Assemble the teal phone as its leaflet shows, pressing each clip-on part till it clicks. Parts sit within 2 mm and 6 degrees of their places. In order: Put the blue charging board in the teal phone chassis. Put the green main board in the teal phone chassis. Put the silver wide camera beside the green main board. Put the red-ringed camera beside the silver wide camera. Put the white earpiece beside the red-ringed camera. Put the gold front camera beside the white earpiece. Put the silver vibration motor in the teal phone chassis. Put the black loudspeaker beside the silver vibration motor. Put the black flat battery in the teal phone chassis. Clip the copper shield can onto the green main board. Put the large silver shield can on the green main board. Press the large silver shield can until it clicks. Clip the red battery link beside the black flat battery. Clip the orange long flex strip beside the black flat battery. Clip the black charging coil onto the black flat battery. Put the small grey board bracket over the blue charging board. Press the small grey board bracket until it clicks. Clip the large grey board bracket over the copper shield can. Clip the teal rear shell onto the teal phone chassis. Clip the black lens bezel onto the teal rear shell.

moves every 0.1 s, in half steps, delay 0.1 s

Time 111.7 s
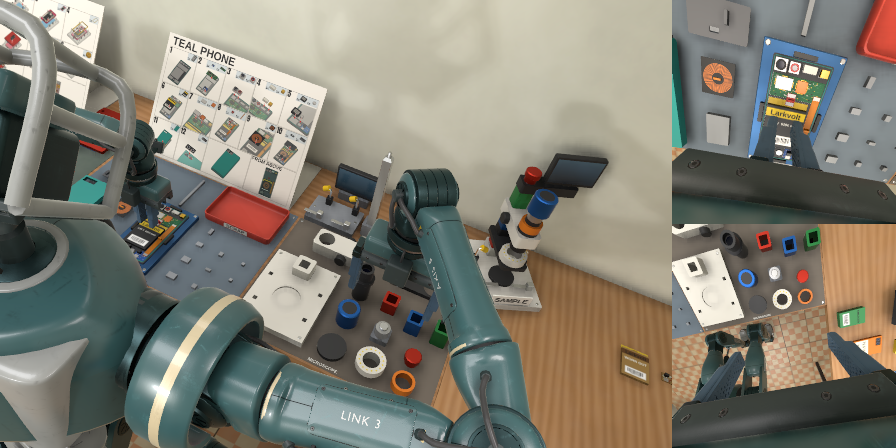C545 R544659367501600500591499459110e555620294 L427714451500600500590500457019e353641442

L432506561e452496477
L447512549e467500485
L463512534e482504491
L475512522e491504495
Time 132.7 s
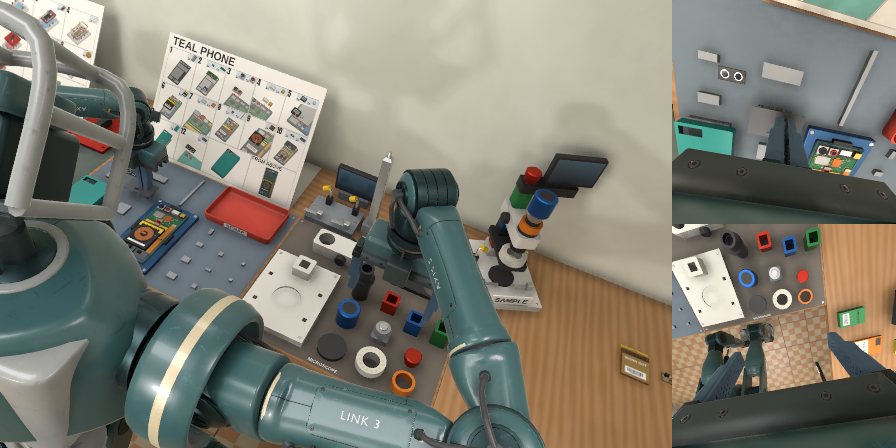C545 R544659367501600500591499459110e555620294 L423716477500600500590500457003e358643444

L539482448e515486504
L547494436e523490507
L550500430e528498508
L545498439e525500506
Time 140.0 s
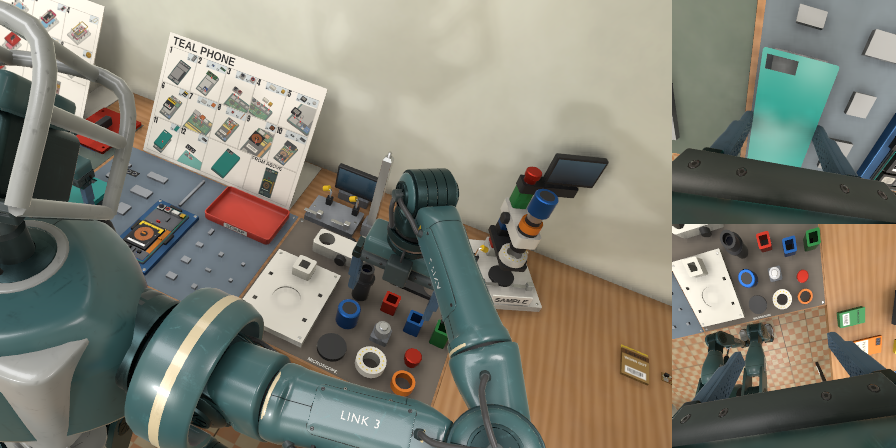C545 R544659367501600500591499459110e555620294 L386719464499600500591501457077e326642425

L527464490
L546470483
L559482477e532486527
L571492473
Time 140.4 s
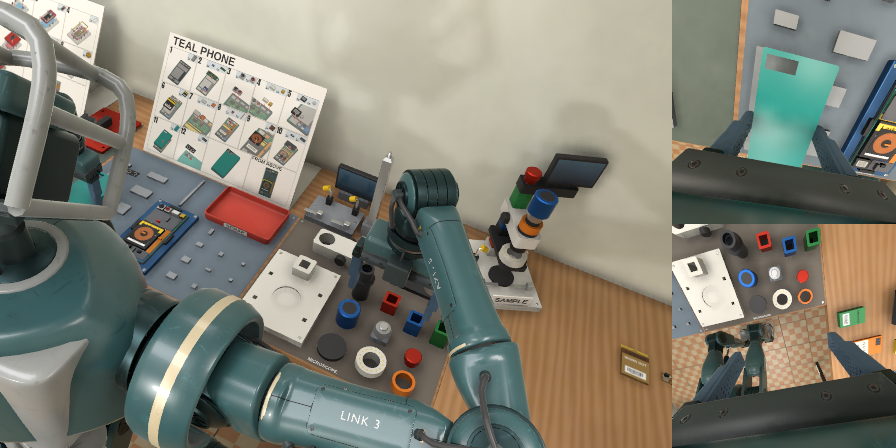C545 R544659367501600500591499459110e555620294 L396713461499600500591501458077e330640428

L580498470
L582500469
L584500469500500498500
L584500467
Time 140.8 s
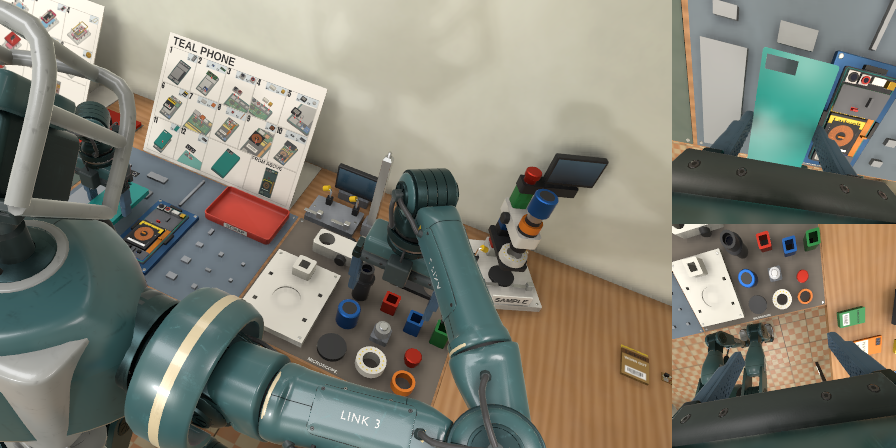C545 R544659367501600500591499459110e555620294 L414713454499600500591501458077e343640437

L580500468
L569500473
L556502479e554498520
L538506486e541496514
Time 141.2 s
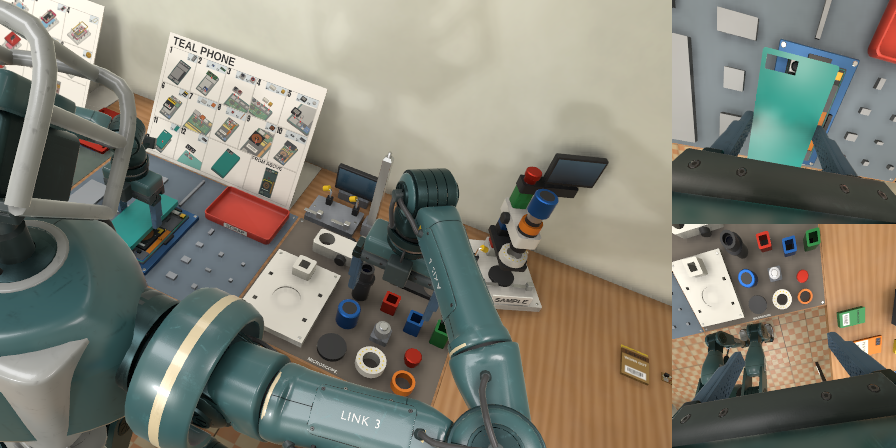C545 R544659367501600500591499459110e555620294 L429713448499600500591501458077e356640444

L525510490
L512514496
L502514500
L500508500
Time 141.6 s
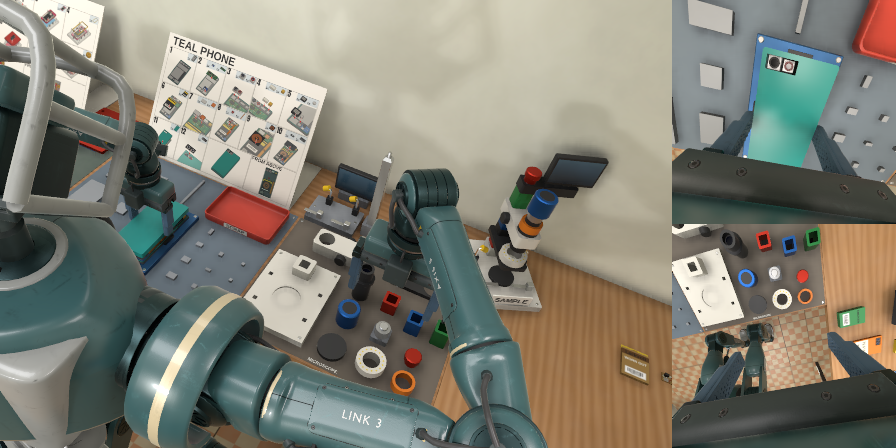C545 R544659367501600500591499459110e555620294 L433716446500600500591500458077e360641445

hold
hold
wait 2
L498504500
L498510500
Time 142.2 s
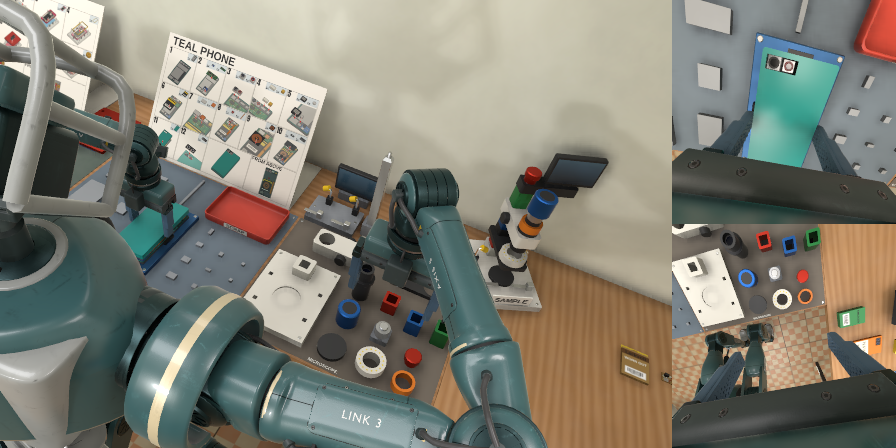C545 R544659367501600500591499459110e555620294 L433717446500600500591500458077e360641445

L500512500
L500510500
L500510500
L500512500
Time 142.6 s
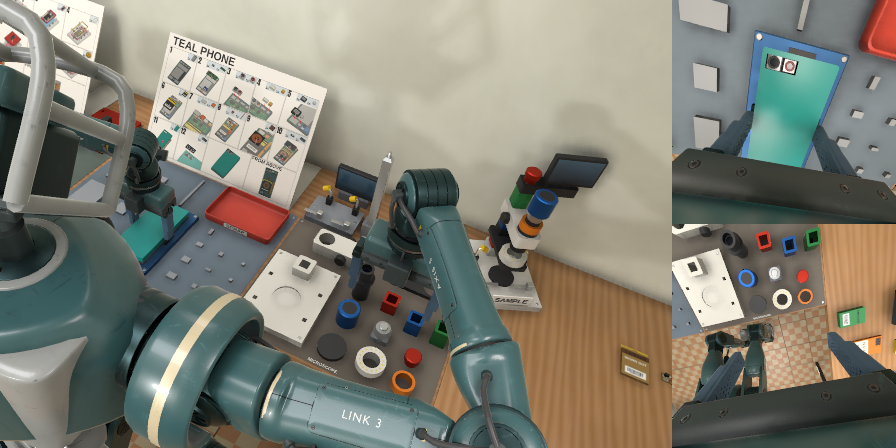C545 R544659367501600500591499459110e555620294 L432719446500600500591500458077e360642445

L500512500
L500518500
L500522500
L500528500
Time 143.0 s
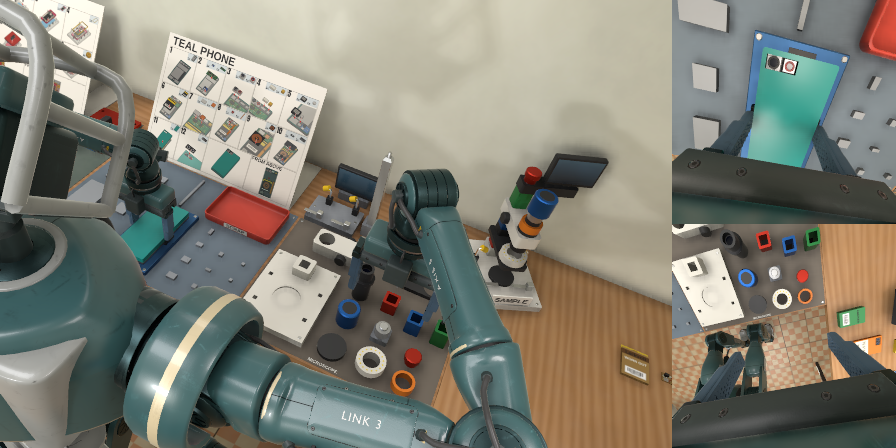C545 R544659367501600500591499459110e555620294 L433719446499600500591500458077e361642445

L498532500
L498536500
hold
hold
hold
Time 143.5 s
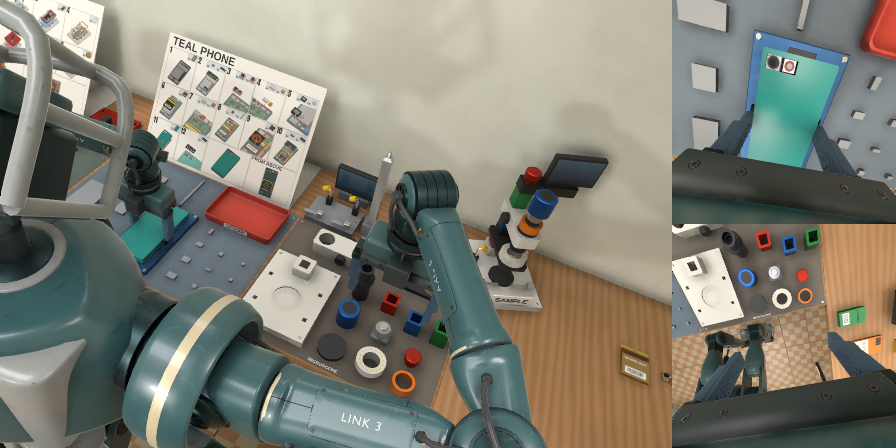C545 R544659366501600500591500459110e555620294 L433719446500600500591501458077e361643445

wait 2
L500518500
L500506500498500500510
L500502500500500500506
hold
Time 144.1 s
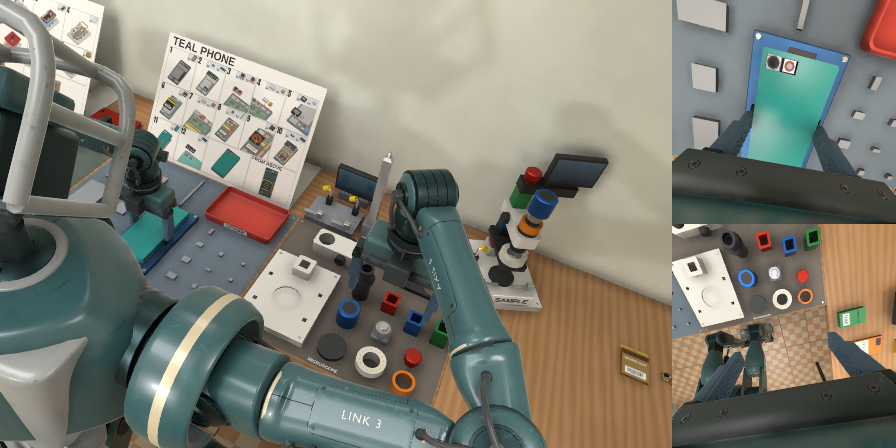C545 R544659367501600500591499459110e555620294 L433720446499600500591501458084e361643445

hold
hold
hold
L500490500
L498480502
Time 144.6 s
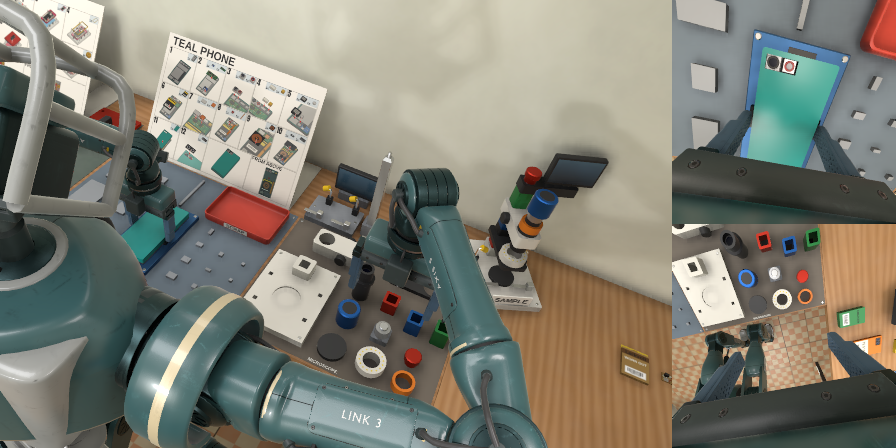C545 R544659367501600500591499459110e555619294 L432719446499600500591501458083e360642445

L494476515
L486480528498500500461
L477488548
L469496565
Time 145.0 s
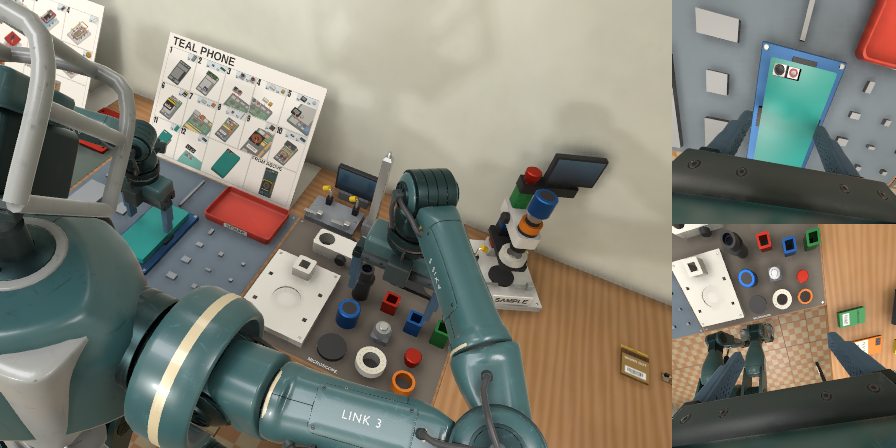C545 R544659367501600500591499459110e555619294 L430715451499600499591500458072e357641444

L463500578
L459502587502498500500
L457502589
L457500589
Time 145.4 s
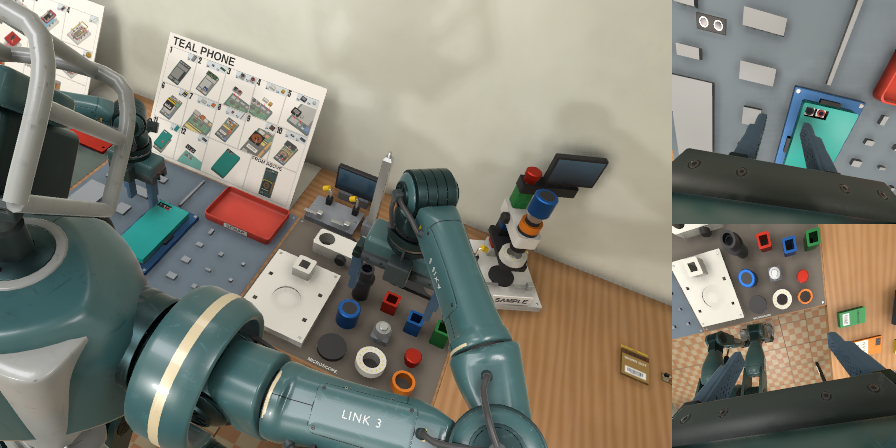C545 R544659367501600500591499459110e555620294 L422714469500600500591500458044e354641443

L457500591
L459502587500498500500
L465508576
L471514561
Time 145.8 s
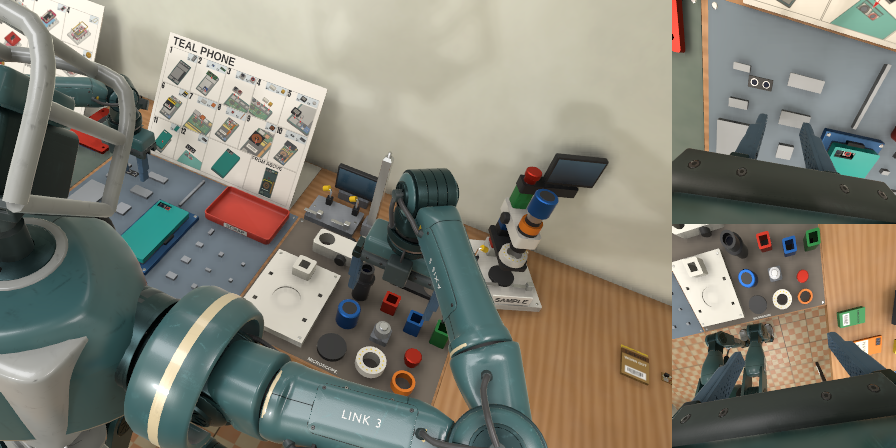C545 R544659367501600500591499459110e555620294 L413715488500600499591500459044e356643443

L480514543
L488514526
L496508513
L499502504
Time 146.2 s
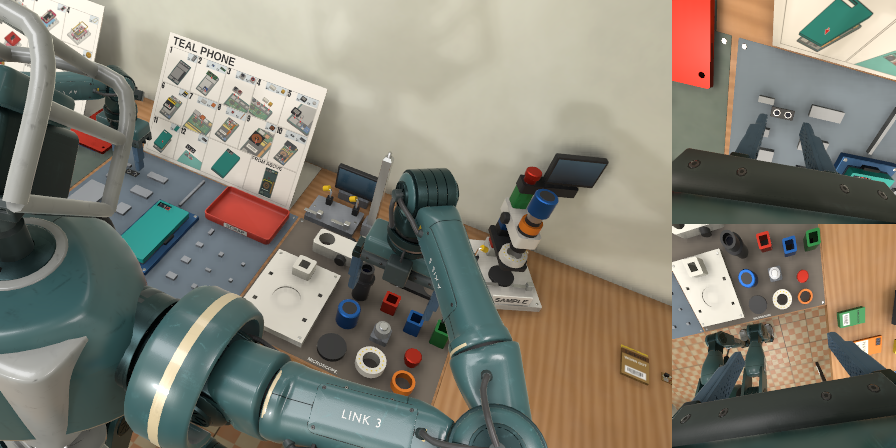C545 R544659367501600500591499459110e555620294 L409718497500600499591500459044e358645444

hold
hold
hold
L500518500
L500532500
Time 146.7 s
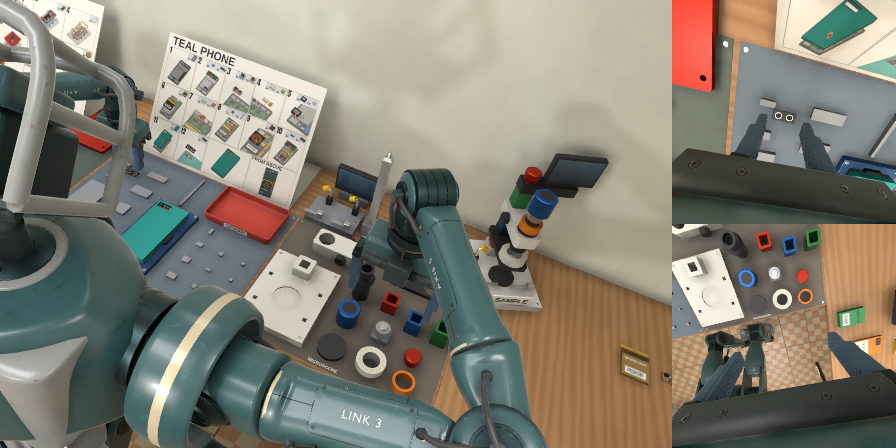C545 R544659367501600500591499459110e555620294 L409718497500600500591500459044e358645444

L500530500
L500520500
L500512498
L500506500
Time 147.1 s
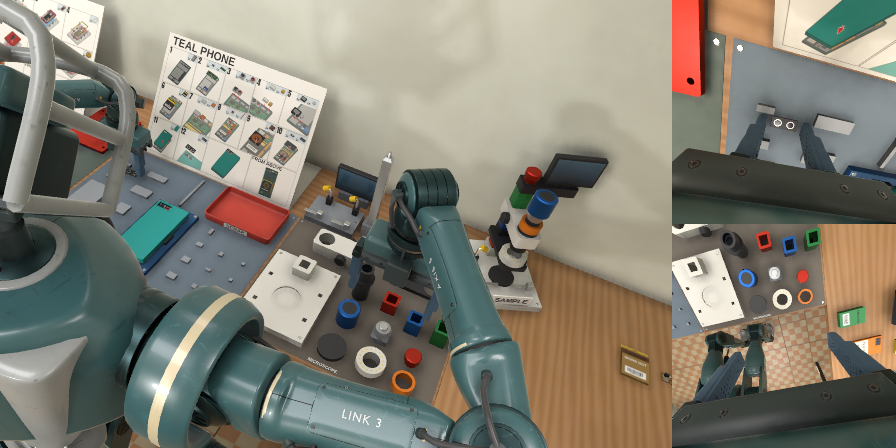C545 R544659367501600500591499459110e555620294 L409724497500600500591500459044e359647444

hold
hold
L500500500
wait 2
L500500500500500500482
hold
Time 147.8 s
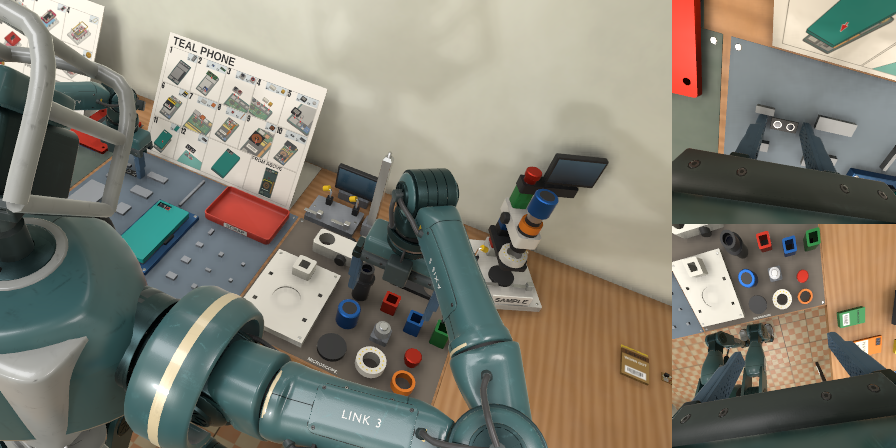C545 R544659367501600500591499459110e555620294 L409724497500600500591500459044e359648444

hold
hold
hold
hold
L500500500500500500490
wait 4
L500490500e498488500
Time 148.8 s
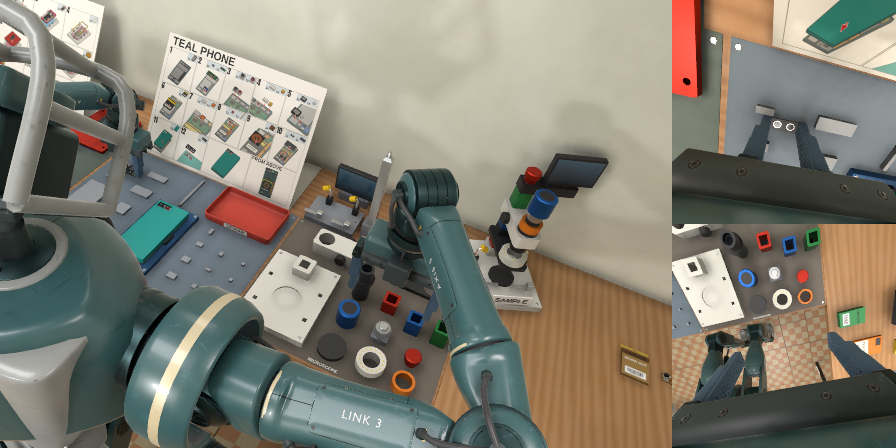C545 R544659367501600500591499459110e555620294 L409724497500600500591500459034e359648444

L502480498
L508468489
L519464477
L532464461
